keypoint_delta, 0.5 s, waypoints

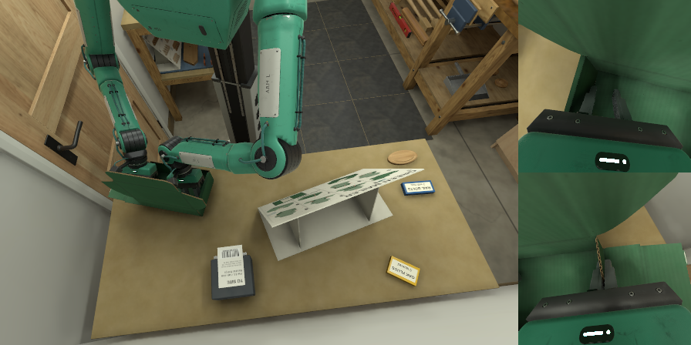R -479 857 372, -8 83 -56, -99 0 15, 2. L -283 854 338, 14 86 -49, -97 21 9, 30. Base. Camera 876, -5 89 46, 100 6 0

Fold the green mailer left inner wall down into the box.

R498507500494502502503502501 L514503500493499497502499496 B500500500
